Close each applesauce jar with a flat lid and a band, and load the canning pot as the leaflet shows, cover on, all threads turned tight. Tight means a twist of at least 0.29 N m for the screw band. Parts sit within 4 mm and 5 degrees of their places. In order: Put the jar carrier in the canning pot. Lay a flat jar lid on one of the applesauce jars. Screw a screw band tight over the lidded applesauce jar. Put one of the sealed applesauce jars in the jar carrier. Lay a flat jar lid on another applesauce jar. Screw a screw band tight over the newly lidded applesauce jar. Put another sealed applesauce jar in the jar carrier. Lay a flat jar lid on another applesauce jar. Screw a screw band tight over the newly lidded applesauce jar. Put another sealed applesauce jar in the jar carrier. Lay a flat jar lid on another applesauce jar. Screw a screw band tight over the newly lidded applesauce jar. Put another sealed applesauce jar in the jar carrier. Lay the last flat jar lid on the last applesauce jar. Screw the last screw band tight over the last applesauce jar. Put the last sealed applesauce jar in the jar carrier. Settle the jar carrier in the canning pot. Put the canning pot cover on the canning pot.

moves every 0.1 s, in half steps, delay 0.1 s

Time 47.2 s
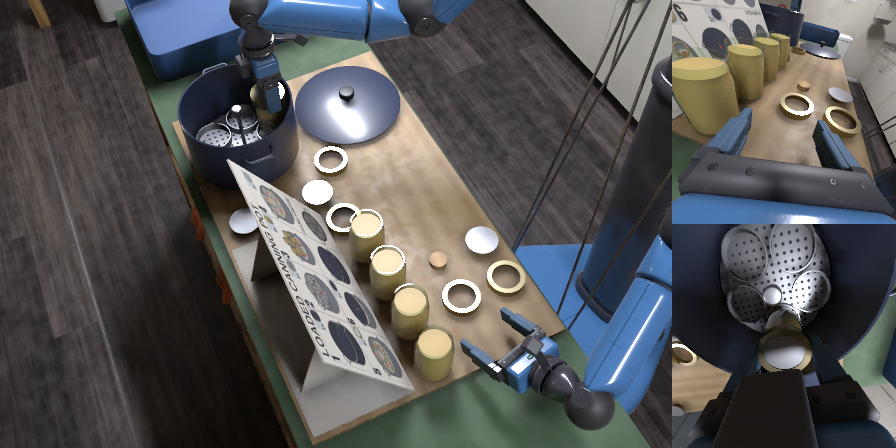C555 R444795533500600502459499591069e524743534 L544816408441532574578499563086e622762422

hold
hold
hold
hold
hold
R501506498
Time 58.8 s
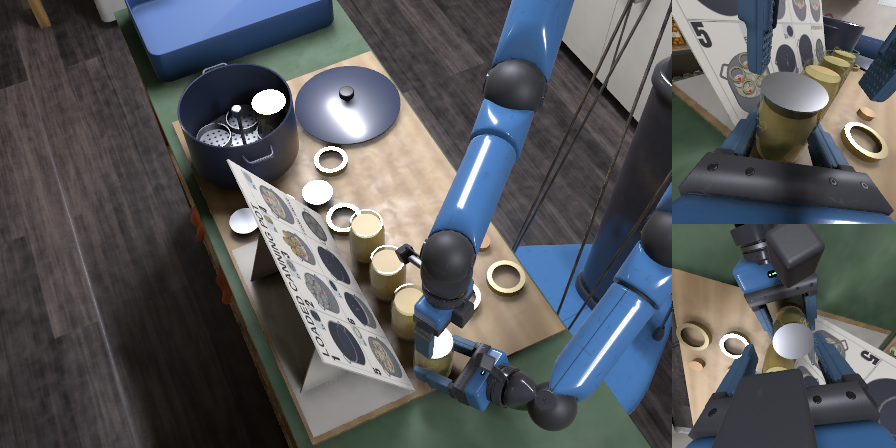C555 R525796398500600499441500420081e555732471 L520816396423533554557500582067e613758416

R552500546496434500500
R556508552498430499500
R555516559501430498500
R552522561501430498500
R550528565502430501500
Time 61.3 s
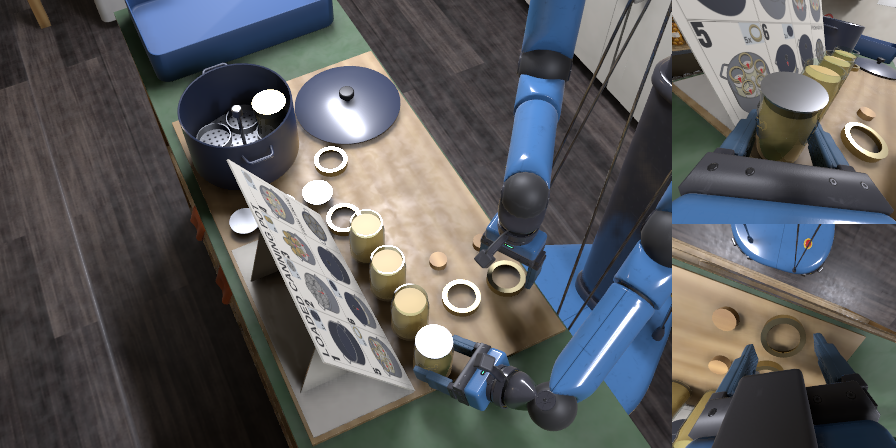C555 R559818438500600500582500443081e578763515 L520816396423533554557500582067e613758416

R500530500
R499516502
hold
R500500500
hold
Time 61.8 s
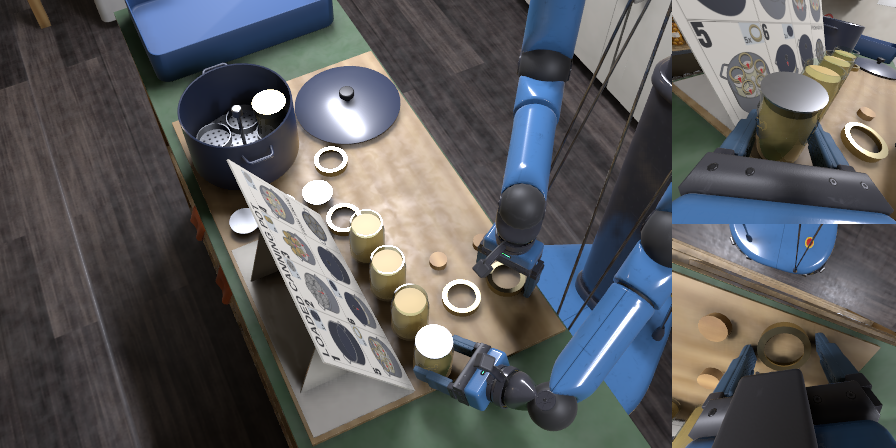C555 R559824438500600500582500443086e578763515 L520816396423533554557500582067e613758416

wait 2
R500500500500498500460
R500500500500498500460
R500500500500500500460
hold
R500498500500500500460
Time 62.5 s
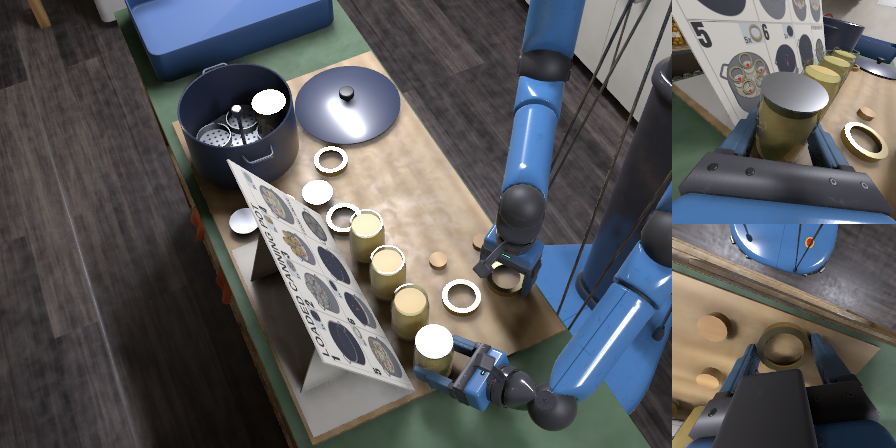C555 R559824438500600500583500444070e578763515 L520816396423533554557500582067e613758416

R500498500500500500490
R496486494500502500490
R486460483500502500490
R471446457498504499500
R455448428498506499500
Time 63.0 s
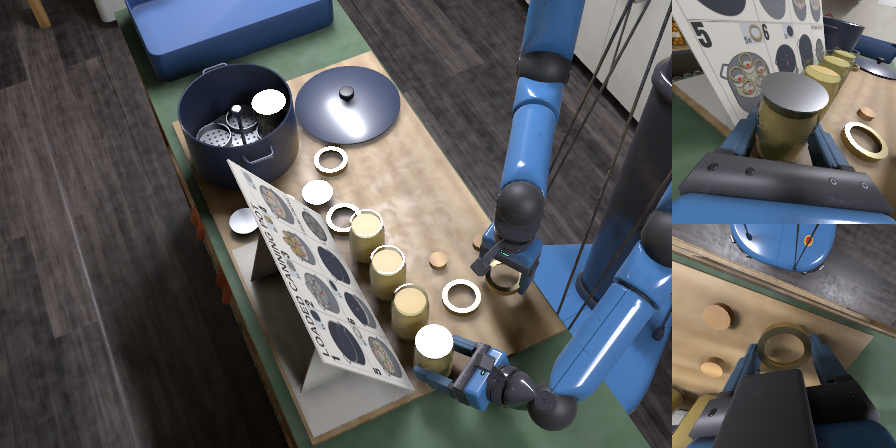C555 R556819435500600500582500443070e578763514 L520816396423533554557500582067e613758416

R445452409500506500500
R443450404500506500500
R446440412501506498500
R452426425504506495500
R451430437504508495500
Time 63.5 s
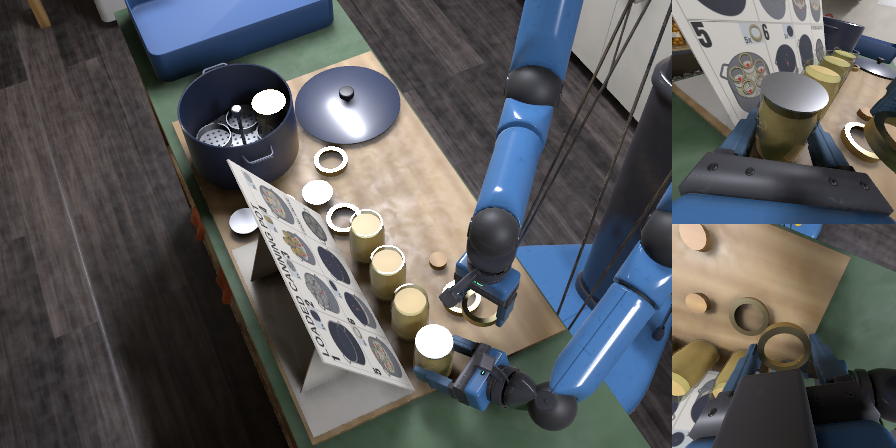C555 R542804411502600500579499438070e568751489 L520816396423533554557500582067e613758416

R442452447503510499500
R436478457499510502500
R439498465496508505500
R457506477495506507500
R482504490
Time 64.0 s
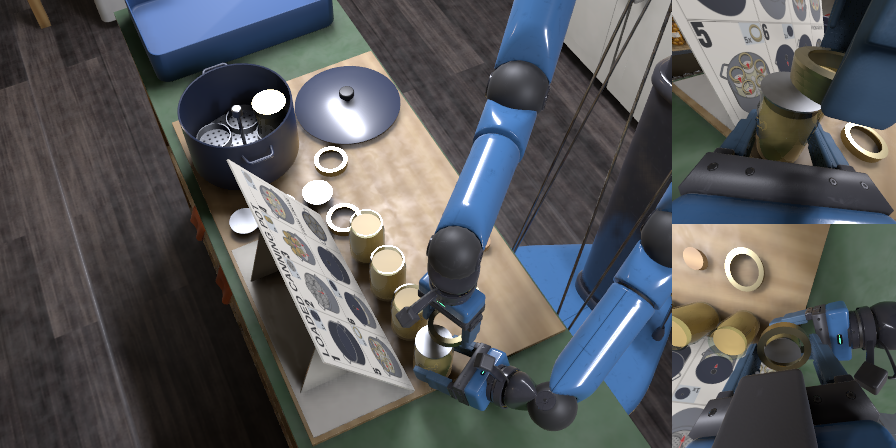C555 R527795398502600501573499432070e557734472 L520816396423533554557500582067e613758416

hold
hold
hold
hold
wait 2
R500502500
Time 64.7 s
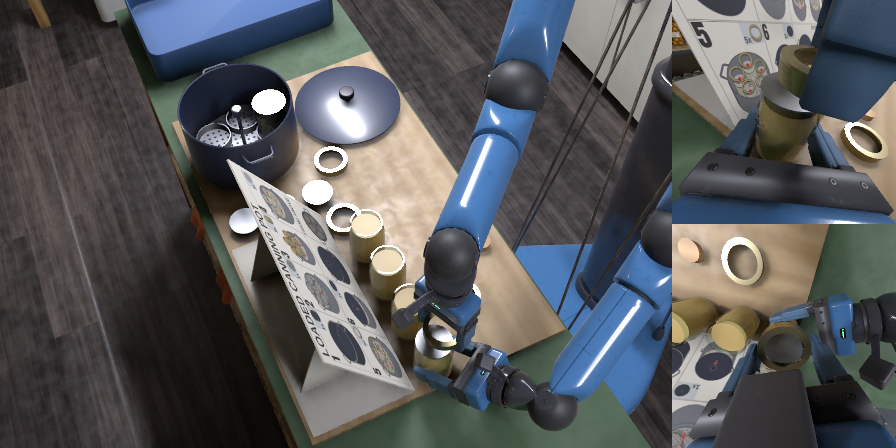C555 R526796397500600500573500431070e556732471 L520816396423533554557500582067e613758416

hold
hold
hold
R485498494492502492500
R472498488485502485500
R476510490486500487500
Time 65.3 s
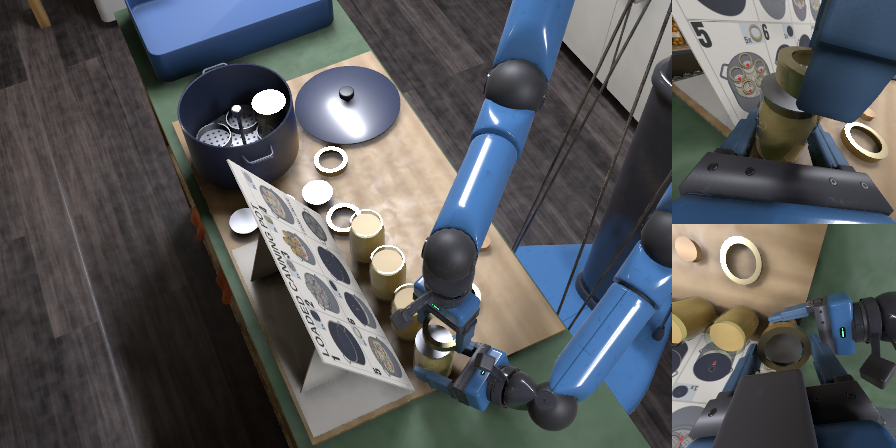C555 R525796397503600498572497431070e555732471 L520816396423533554557500582067e613758416

R487520494492500492500
R498516495
R504506495501500503500
R506504496507500509500
R503508499513500514500
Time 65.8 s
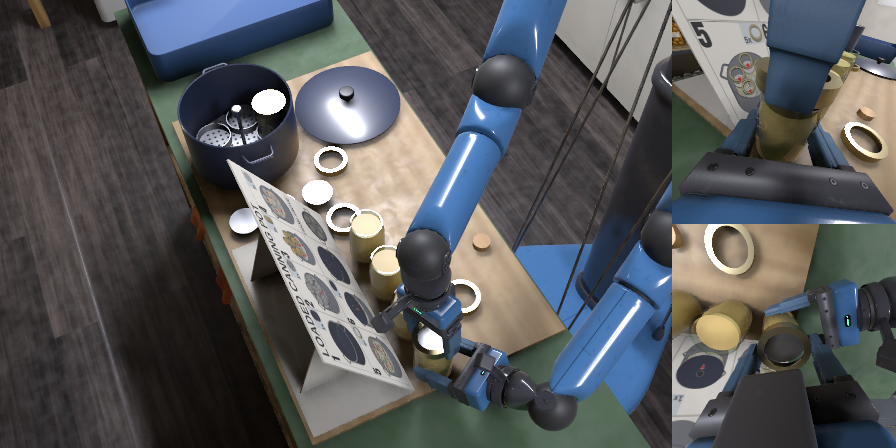C555 R521799395509599492572488431070e551729471 L520816396423533554557500582067e613758416

R500510500512500512500
R497512501508500508500
R499508502
R500504500
hold
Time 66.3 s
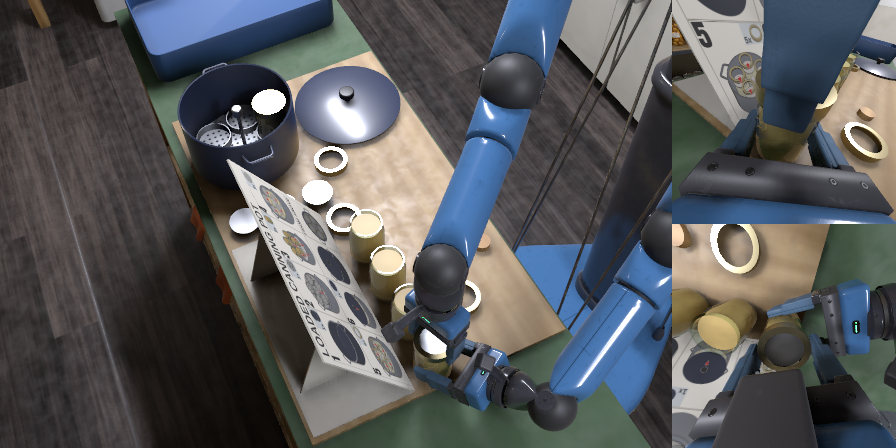C555 R522802395500600500572500431070e553724466 L520816396423533554557500582067e613758416

hold
R500504500500544500500
R499504502500588500500
R500504500500602500500
R500504500500604500500
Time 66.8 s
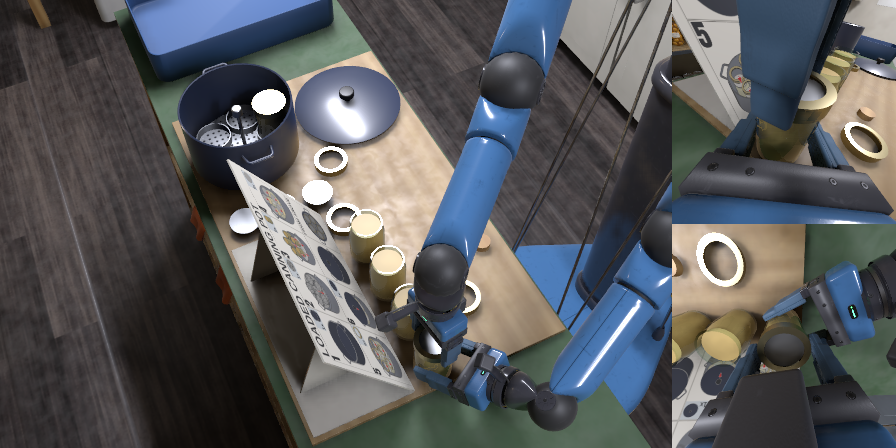C555 R522802395500600500546500411070e553724466 L520816396423533554557500582067e612758416

R500504500500604500500
R500504500500602500500
R500504500500602500500
R500504500500604500500
R500504500500604500500
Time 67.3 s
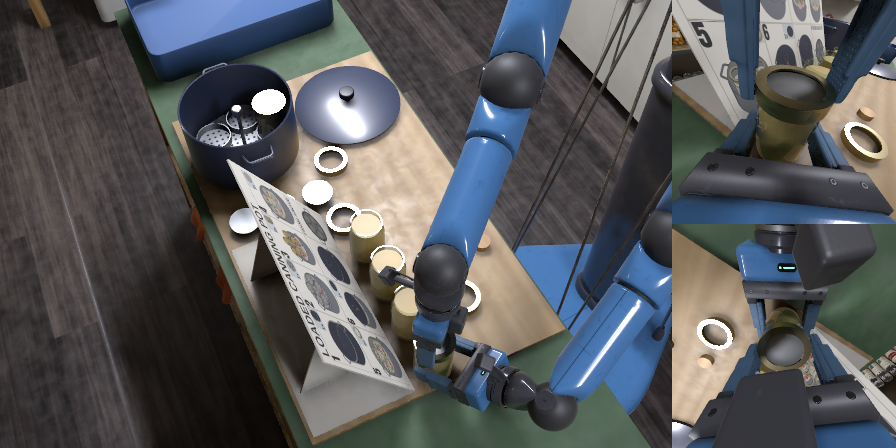C555 R522802395500600500453500412070e553724466 L520816396423533554557500582067e612758416

R501504498500604500500
R501504498500604500500
R499504497497602501500
R499504497497602501500
R498504499500604500500
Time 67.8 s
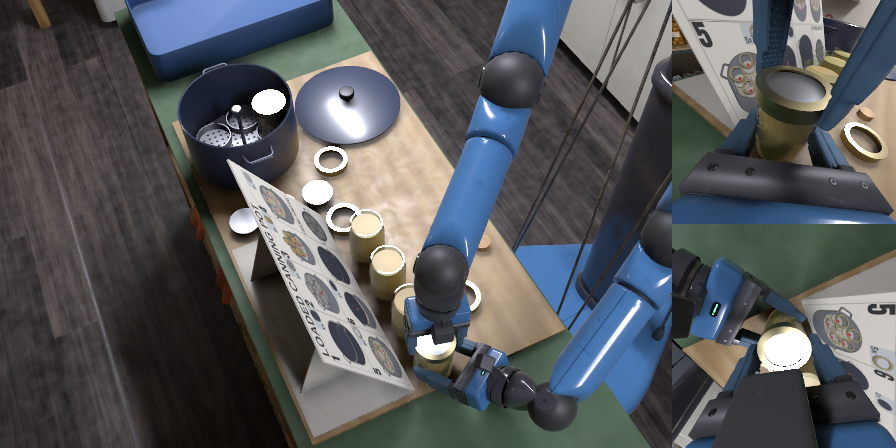C555 R522802395500600500400500491070e553724466 L520816396423533554557499582067e612758416

R499504497500604500500
R498504499499604502500
R498504499499604502500
R498504499497604501500
R496504498500604500500
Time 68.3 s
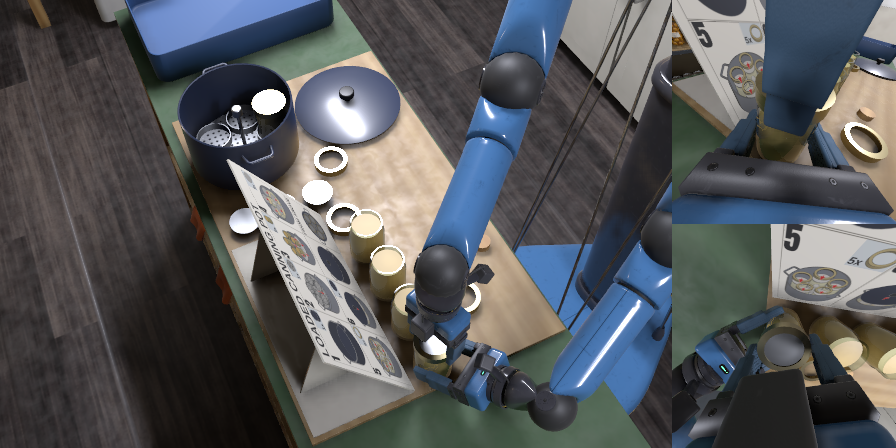C555 R522802395500600500437500578070e553724466 L520816396423533554557499582067e612758416

R496504498500604500500
R498504499499604502500
R498504499499602502500 L500500500499500502500
R497504501500604500500
R497504501498604499500
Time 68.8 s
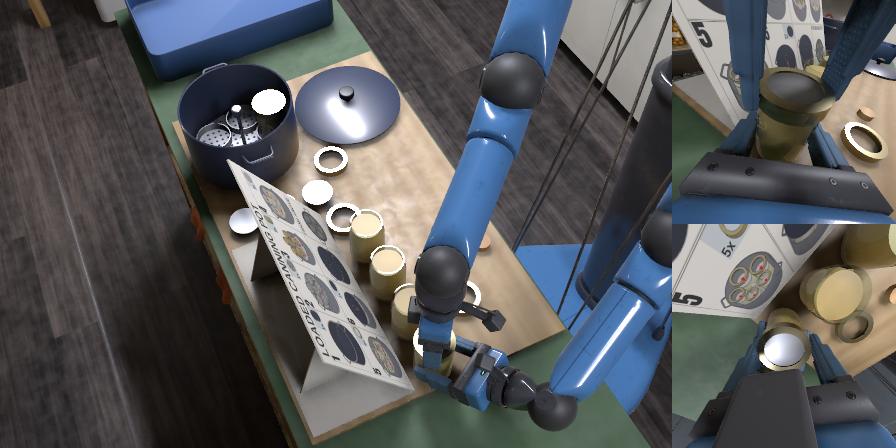C555 R522802395500600500529500596070e553723465 L520816396423533554557500582067e612758416

R497504501498604499500
R497504501500604500500
R497504501500604500500
R497504501500596500500
R497504501500560500500
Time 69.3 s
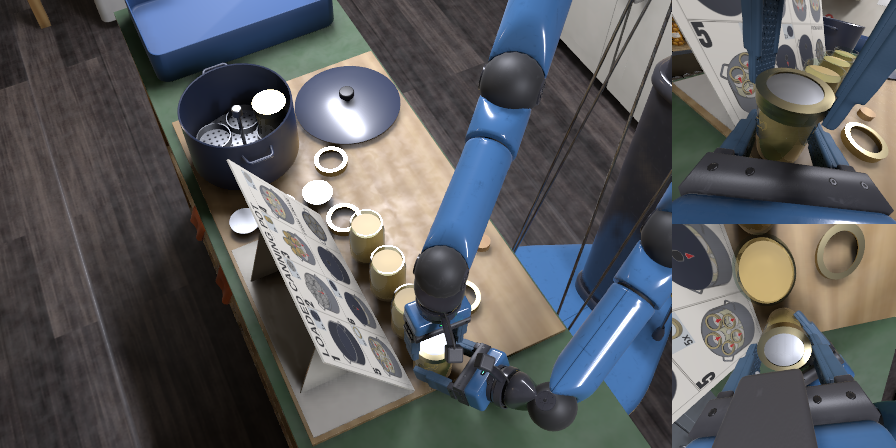C555 R522803395500600500596500528070e552723465 L520816396423533554557500582067e612758416

hold
R499502502500504500500
hold
hold
R499502502500500500510
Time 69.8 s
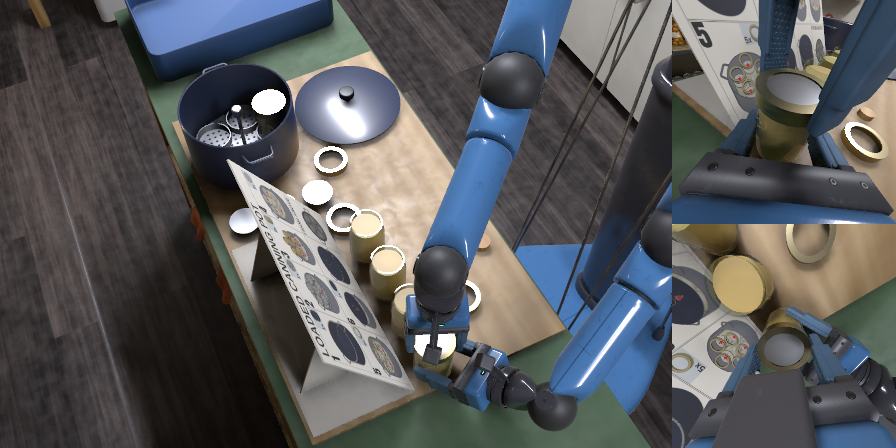C555 R522803395500600500600500502070e553723465 L520816396423533554557500582067e613758416

R499502502500500500508
hold
hold
R498500499500494500500
R498500499500460500500
R500500500500424500500
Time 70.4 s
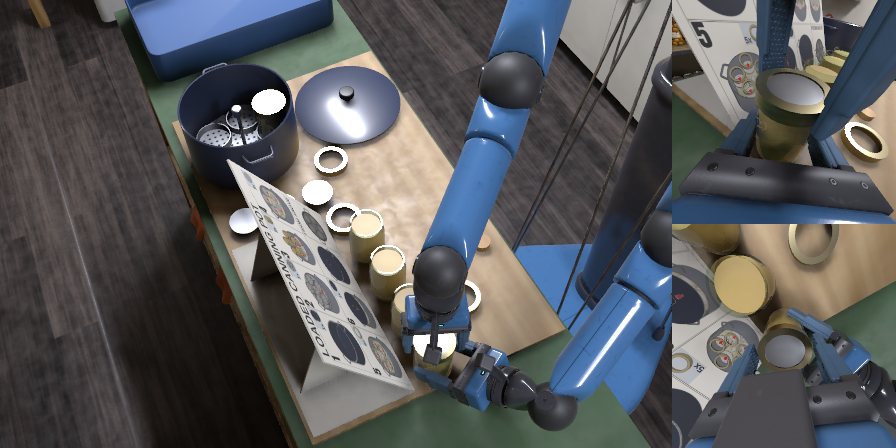C555 R522803395500600500600500508078e552723465 L520816396423533554557500582067e613758416

R502500501500408500500
R500498500500404500500
R500498500500404500500
R500500500500404500500
R500500500500404500500
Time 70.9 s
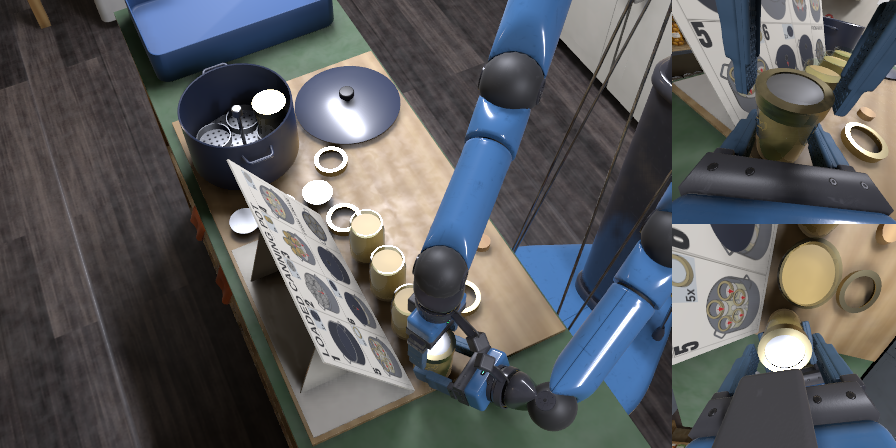C555 R522803395500600500556500583078e552723465 L520816396423533554557500582067e613758416

R500500500500404500500
R500500500500404500500
R500500500500404500500
R500498500500406500500
R500500500500412500500
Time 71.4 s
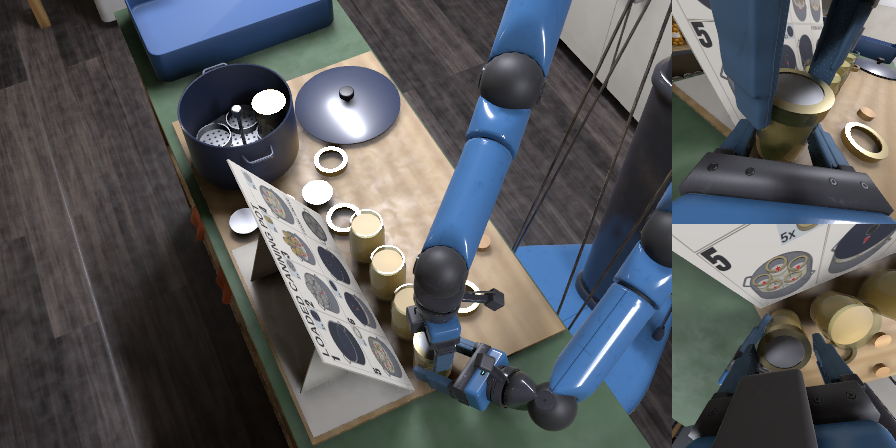C555 R522803395500600500468500595078e553723466 L520816396423533554557500582067e613758416

R500500500500446500500
R500500500500482500500
hold
hold
R500498500500500500460
R500498500500500500460
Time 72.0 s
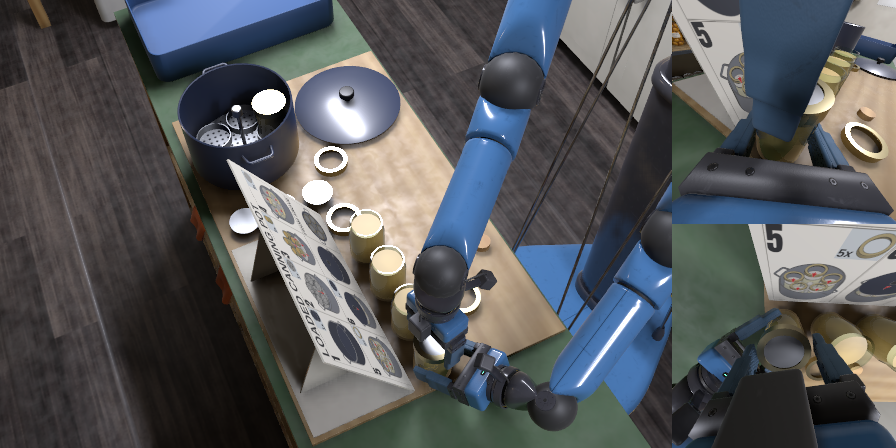C555 R522803395500600500438500579078e553724466 L520816396423533554557500582067e613758416

R500500500500500500460
R500500500500500500460
R500500500500508500490
R500500500500540500490
R502500501500572500490
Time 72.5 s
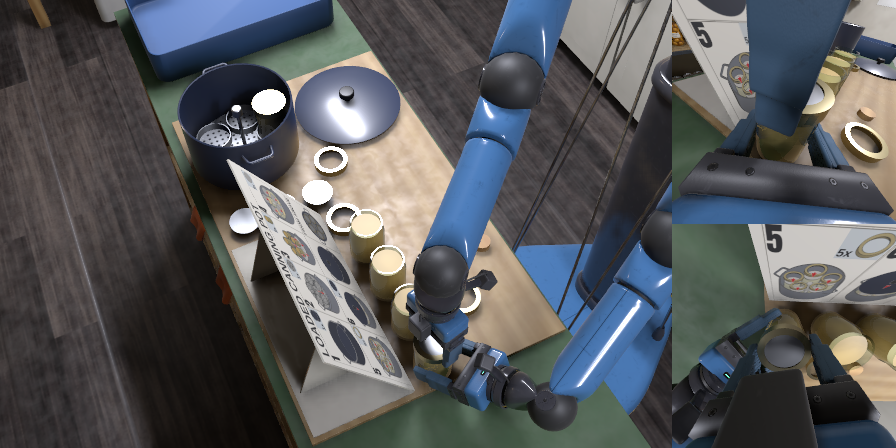C555 R522803395500600500440500580070e553724466 L520816396423533554557500582067e612758416

R502500501500588500500
R502500501500590500500
R502500501500590500500
R502502501500588500500
R502502501500574500500
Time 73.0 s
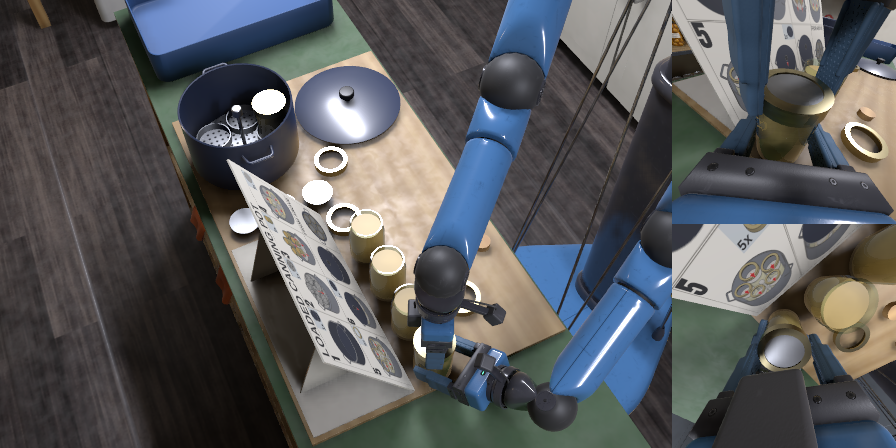C555 R522803395499600500515500599069e553724466 L520816396423532554557500582067e613758416

R500500500498560499500
R500500500500482500500 L500500500500498500500
hold
hold
hold
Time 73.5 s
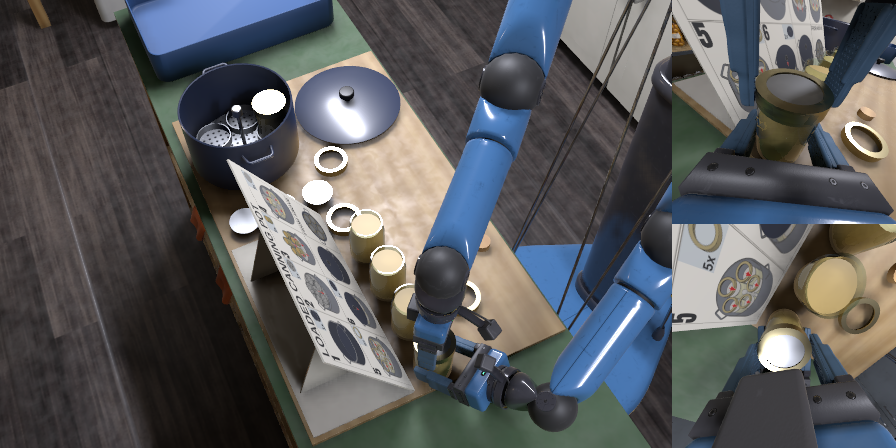C555 R522803395499600500536500593070e553724466 L520816396422532554557500582067e613758416

hold
R499500502502510501500
R499500502500520500500
R500500500500516500500
hold
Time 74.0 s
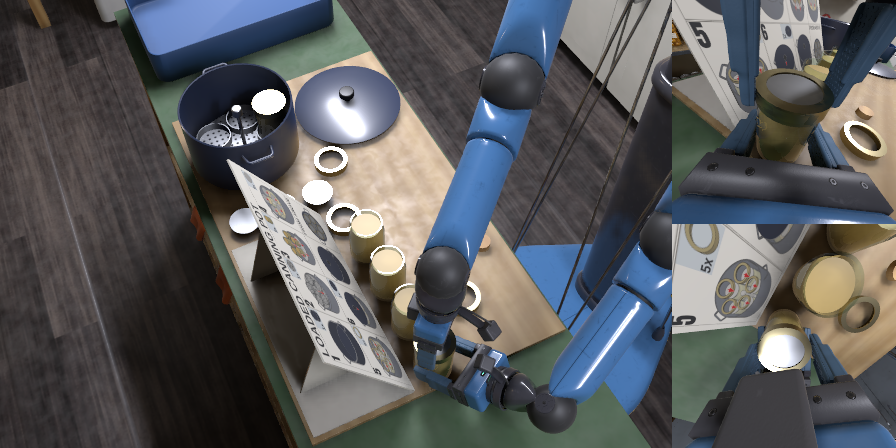C555 R522803395499600500540500591070e553724466 L520816396424533556559500581067e612757415

hold
R499500502500510500500
R500500500500516500500
R500498500500514500500
hold
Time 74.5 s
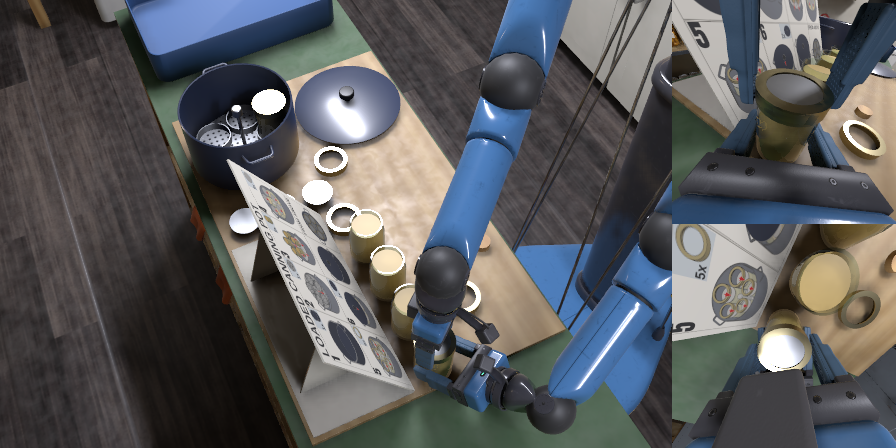C555 R522803395499600501546500589071e553724466 L520816397424532556559500580067e611757414

R500498500
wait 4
R500496500
hold
hold
L500500500500498500520
hold
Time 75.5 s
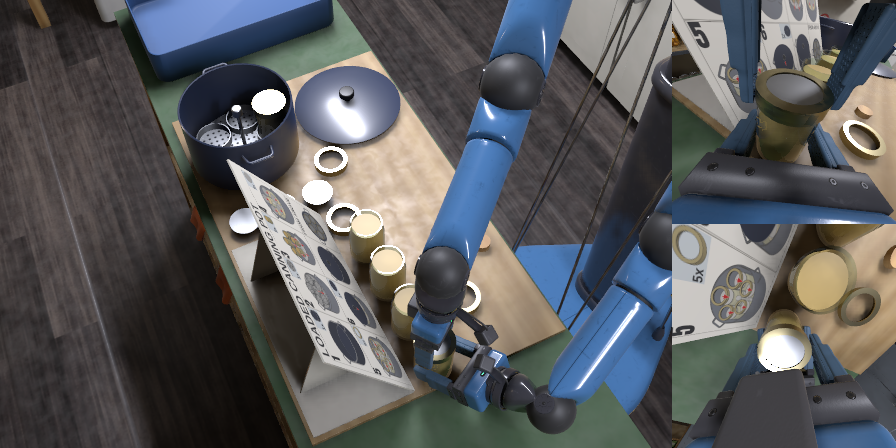C555 R522803395499600501548500588070e553724466 L520816397424532556559500580067e612757415

hold
hold
R500494500 L500498500500498500500
R500476500
R499450502
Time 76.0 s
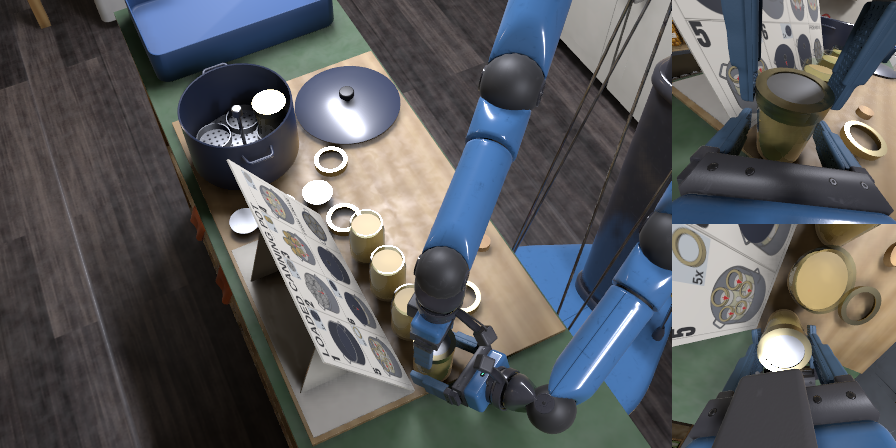C555 R522803395499600501549500587070e553724466 L520816396423533555559500581087e612758415

R494422504501500498500
R485400509500498496500
R473390517
R462396532497498497500
R448420556493498501500
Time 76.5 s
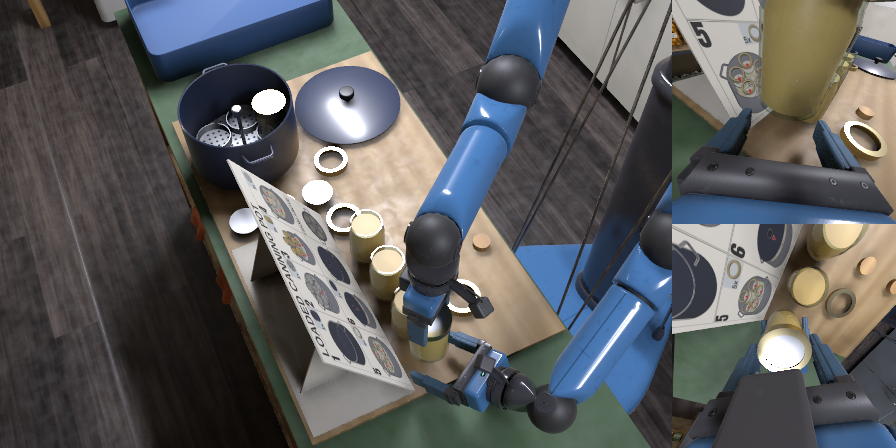C555 R518781397501600500548499587070e552728469 L520816396423532555558500581087e612758415

R436450577493496506500
R435478592494498508500
R435496601495500511500
R439508607496502514500
R444510606496504514500
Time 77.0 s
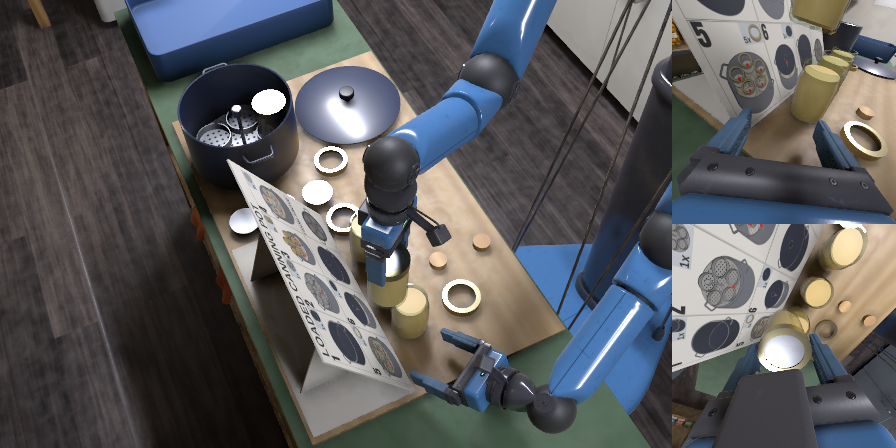C555 R501770418496600494547508588070e547739483 L520816396423533555558500581087e612758415

R447510608499508513500
R448506611500512511500
R448504611498514510500
R446500610499516508500
R445498609499520506500
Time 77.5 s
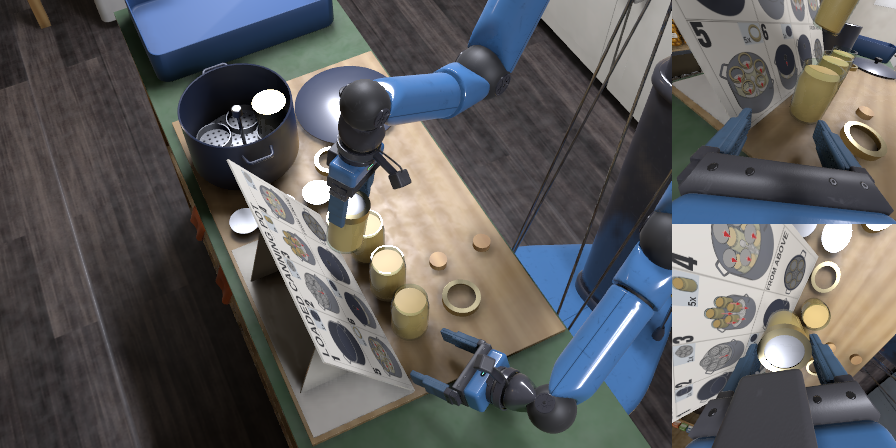C555 R486772447484598492553516583070e547751502 L520816396423532555558500581087e612758415

R444494606499522506500
R439490602498522504500
R430486596496524498500
R421478583493524495500
R414472574492522494500
